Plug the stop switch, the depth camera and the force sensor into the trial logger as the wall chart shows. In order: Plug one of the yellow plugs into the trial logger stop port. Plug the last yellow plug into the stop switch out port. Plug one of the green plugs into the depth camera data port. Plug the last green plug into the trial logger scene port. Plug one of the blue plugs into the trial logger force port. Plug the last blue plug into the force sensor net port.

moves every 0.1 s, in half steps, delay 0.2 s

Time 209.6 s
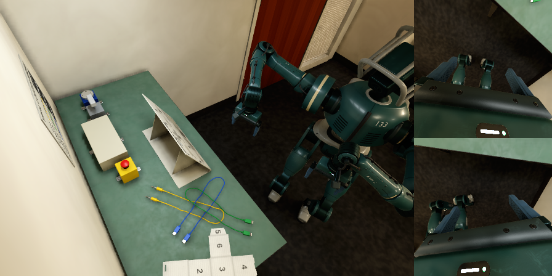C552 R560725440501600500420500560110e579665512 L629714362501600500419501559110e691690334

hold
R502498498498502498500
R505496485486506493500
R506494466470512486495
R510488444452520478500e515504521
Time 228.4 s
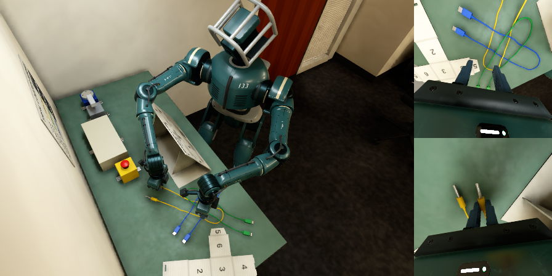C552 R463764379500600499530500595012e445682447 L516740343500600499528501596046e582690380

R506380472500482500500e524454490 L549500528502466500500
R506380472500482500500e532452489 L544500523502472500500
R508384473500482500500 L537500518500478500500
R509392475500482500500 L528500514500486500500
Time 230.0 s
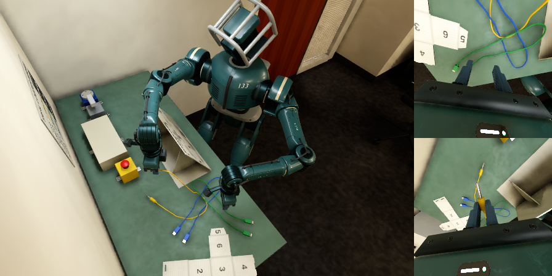C552 R466705366500600500502500600012e463661440 L535740352500600500488500599046e604693379

B511499451
B513499440
B515499432
B516499428
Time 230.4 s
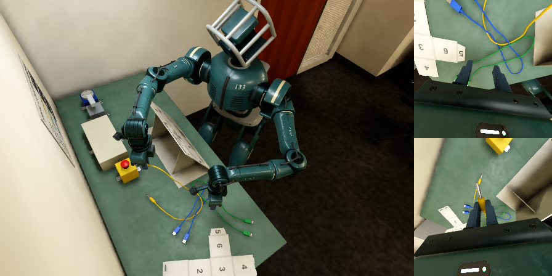C552 R455705370500600500510501599012e457661447 L523740351500600500495500600046e591693371

B516499428
B515499431
L500500500 B514500437
B512500446
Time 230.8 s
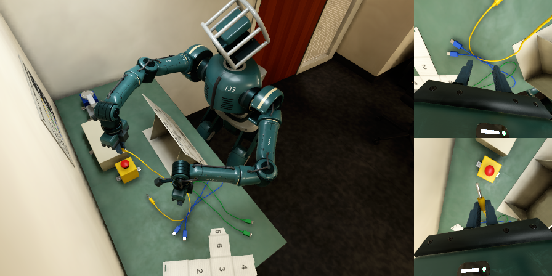C552 R425705390500600499533501594012e446661462 L487740356500600500519500598046e561693360

B509500458
B506499472
B503500487
hold
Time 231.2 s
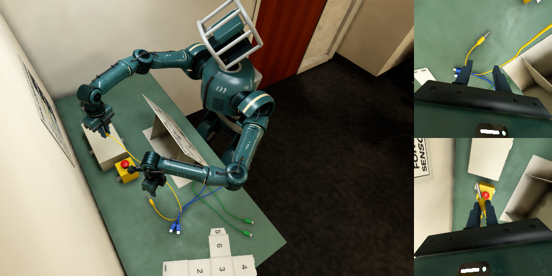C552 R407706408500600499548501588012e440661475 L462740364500600500535500594046e536693356

hold
hold
hold
hold
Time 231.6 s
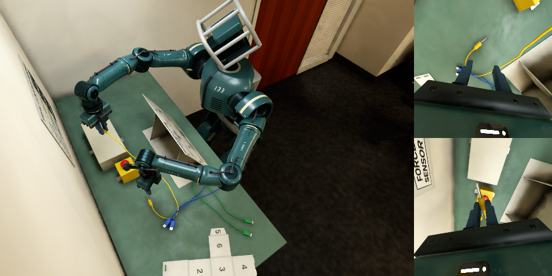C552 R405705410500600500550500587012e439661477 L459740365500600500537500593046e533693355

hold
L497516495500510500500
L491534490500524500500
L489548488500538500500
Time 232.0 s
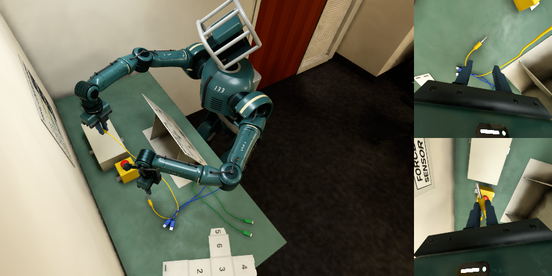C552 R405705410500600500550500587012e439661477 L459740365500600500537500593046e533693355

L487554487500548500500
L487558487498552500500
L489558488498550500500
L491556490500544500500
